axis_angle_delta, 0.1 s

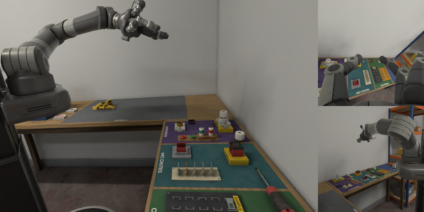R 480 -261 485, 36 -88 -31, -83 -45 32, 48, tips 0 -37 176, 30 123 158, 0 34 178, -30 123 158. Base. Camera 71 -812 414, 54 78 -30, 80 -59 -8

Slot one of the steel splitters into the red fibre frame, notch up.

position: -0.3 -0.5 0.0; rotation: -0.42 0.91 0.00 2.5; gripper: 4.8; thumb: 0.0 0.1 -0.1; index: 0.0 0.2 -0.1; middle: 0.0 0.0 0.0; ring: 0.0 0.2 -0.1
base: 0.0 0.0 0.0
